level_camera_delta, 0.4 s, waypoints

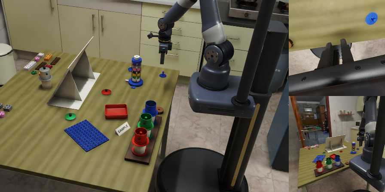R 148 854 1603, -1 100 -1, 9 1 100, 19. Base. Camera 1813, 3 57 82, 100 -5 0

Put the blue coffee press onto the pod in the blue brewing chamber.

R518528596501512499500 B500500500
